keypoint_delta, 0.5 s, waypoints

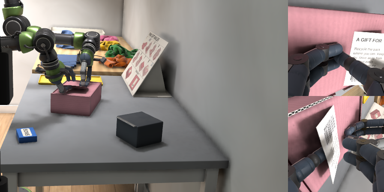R -269 390 1460, 32 55 77, 6 -82 57, 19, tips 0 -18 145, 12 17 146, -12 18 147. L -225 413 1549, -1 86 -52, -8 -52 -85, 0, tips 0 6 144, 12 0 144, -12 0 144. Base. Camera 1284, 2 28 96, 100 -7 0

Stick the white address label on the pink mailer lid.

R500500500500504498501497503t500499500i500500500m500500500 L500503499499501501498501501t500498500i500497502m500496501
